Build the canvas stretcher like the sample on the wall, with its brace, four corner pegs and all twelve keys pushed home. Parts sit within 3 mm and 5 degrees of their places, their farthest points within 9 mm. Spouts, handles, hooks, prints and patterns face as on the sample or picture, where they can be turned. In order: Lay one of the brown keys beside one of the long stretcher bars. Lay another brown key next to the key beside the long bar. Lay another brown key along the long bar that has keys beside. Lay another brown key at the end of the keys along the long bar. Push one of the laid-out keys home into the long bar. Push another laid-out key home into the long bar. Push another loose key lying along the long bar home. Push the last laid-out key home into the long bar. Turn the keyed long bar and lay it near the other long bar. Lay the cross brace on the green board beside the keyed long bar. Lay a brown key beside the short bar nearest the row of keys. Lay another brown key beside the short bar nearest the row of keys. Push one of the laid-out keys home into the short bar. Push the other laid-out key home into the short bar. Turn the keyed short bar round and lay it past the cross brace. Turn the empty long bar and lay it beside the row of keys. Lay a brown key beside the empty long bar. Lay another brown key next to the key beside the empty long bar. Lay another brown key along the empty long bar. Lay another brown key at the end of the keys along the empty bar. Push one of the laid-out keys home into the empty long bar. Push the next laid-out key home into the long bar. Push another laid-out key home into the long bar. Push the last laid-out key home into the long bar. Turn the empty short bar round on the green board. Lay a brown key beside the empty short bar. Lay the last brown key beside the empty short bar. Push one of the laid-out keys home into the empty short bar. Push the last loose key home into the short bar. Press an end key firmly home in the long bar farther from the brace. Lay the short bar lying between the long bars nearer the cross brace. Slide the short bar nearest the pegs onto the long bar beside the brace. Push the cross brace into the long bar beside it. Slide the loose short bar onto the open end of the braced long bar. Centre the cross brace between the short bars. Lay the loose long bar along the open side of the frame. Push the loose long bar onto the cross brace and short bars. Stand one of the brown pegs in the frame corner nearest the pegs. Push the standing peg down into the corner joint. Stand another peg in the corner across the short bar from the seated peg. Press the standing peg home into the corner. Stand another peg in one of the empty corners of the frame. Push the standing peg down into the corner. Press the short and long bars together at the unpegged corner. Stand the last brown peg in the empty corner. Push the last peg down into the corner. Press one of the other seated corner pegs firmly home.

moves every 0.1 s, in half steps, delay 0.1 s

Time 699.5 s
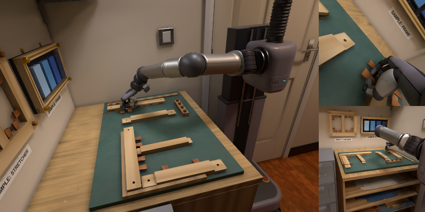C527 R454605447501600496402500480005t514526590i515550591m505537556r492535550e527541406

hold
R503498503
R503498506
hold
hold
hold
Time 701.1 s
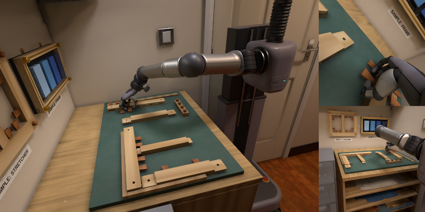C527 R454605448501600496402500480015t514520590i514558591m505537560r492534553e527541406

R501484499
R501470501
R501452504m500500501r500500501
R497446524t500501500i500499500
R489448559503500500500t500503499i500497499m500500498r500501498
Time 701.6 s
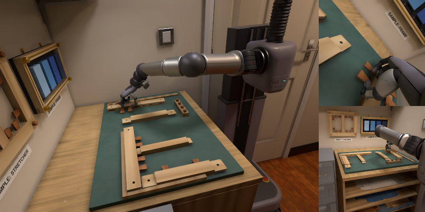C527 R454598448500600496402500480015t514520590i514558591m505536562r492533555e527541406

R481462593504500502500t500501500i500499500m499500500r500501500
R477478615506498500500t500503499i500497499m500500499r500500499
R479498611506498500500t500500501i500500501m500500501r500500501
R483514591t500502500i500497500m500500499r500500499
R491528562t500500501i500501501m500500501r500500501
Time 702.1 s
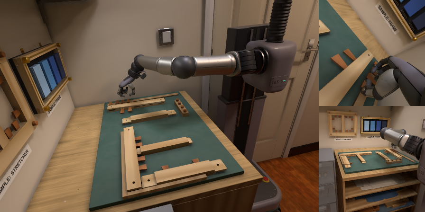C527 R450594467501600499402500479011t514522590i514556591m505536562r492534555e521546418

R495538534503500503500
R499534514
R501522504501500501500
hold
hold
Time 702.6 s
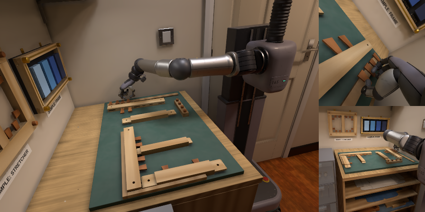C527 R448601473500600500402500479011t514523591i514557592m505536562r492534555e519549425

hold
hold
hold
hold
R502498496
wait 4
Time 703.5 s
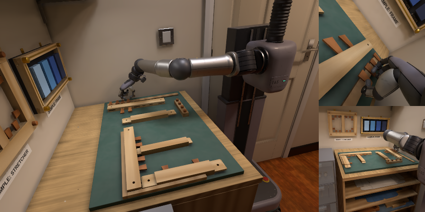C527 R448601473500600500402500479011t514523591i514557592m505536562r492534555e519549425

R504506499
R504516499
R504522499
R504520499
R501514499
hold
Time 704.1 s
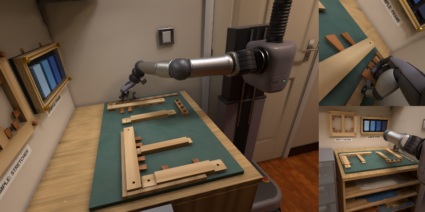C527 R449604473500600500402500479011t514523591i514557592m505536562r492534555e519550425

hold
Rt500504500i500496500
Rt500505500i500495500
hold
Ri500495500
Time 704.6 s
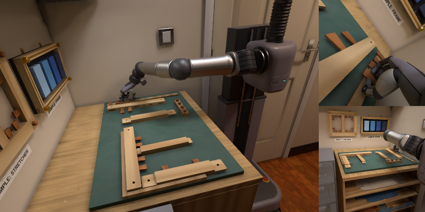C527 R448605473500600500402500479007t514525591i515554591m505536562r492534555e519550425

Rt500498499i500499499
Rt501500498i501498498m500500498r500500498
Rm500500497
Rt500503499i500498500r500500497
Rt500502500m500500497
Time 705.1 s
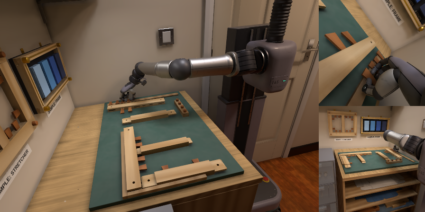C527 R448605473500600500402500479006t515526589i515551590m505536561r492534554e519550425

Rr500500498
Ri500498500m500500497r500500498
hold
Rr500501498
R503488500
R503468500
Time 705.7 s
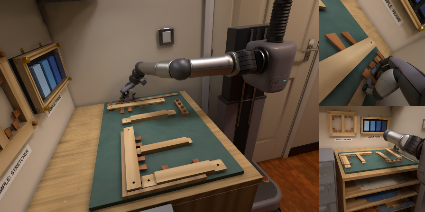C527 R448605473500600500402500479005t514526590i515551591m505536556r492535550e519550425

R513448488t500503499i500497499
R531434469500502500500
R552440447t500502500i500498500
R572460424500504500500r500500501
R585480412500504500500m500500501
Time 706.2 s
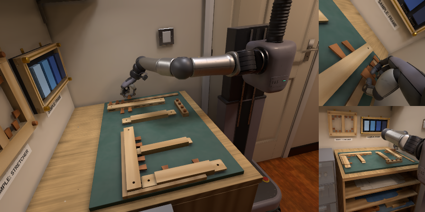C527 R453595468500600500402500480005t514526590i515551592m505536556r492535549e522545415

R593492406500504500500t500503499i500497499
R588502412
R575510424500504497500
R557524443
R536538465t501504498i501496498
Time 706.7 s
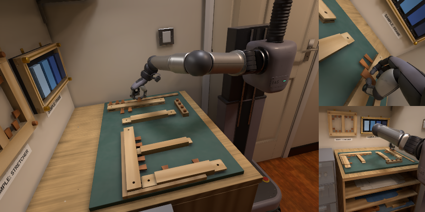C527 R470595451499600500401499483005t514526591i515551592m505536557r492535550e535537397

R521546481t501503499m500501499
R509548492i500497499
R504538496t500503499m500501500
Rm500500501
Ri501497498
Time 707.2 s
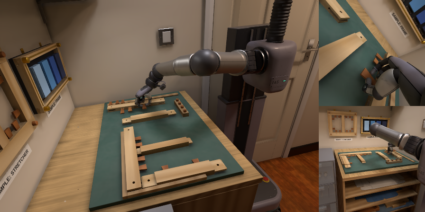C527 R473603447500600500401500484005t515526591i515550592m505537556r492535550e535537396

hold
hold
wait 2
R501500501
hold
hold
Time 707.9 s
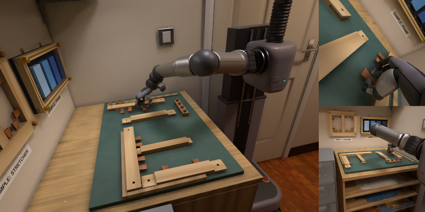C527 R473604447500600500401500484005t515526591i515550592m505537557r492535550e535538396

hold
R501498507496500501500
R499498511492502500500
R498498515
R498498515
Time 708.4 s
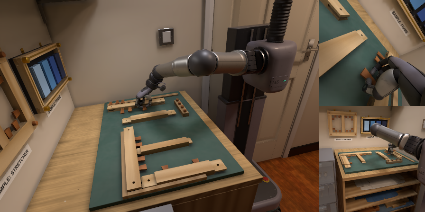C527 R473604448500600498401500484005t515526591i515550592m505537557r492535550e534538397

R499498514
R501498513
R500498508
hold
R501498501
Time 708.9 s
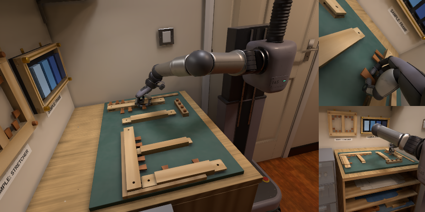C527 R472604451501600496401500484005t515526591i515550592m505537557r492535550e532538399

hold
hold
R503498503
R503498506
hold
R500498503
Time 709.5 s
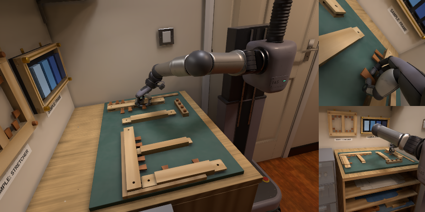C527 R472604452501600496401500484005t515526591i515550592m505537557r492535550e532539400

hold
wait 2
R503498500t500502499i500498499
Rt500501500i500499500
Rt500499500i500501500
Rt500497500i500502500
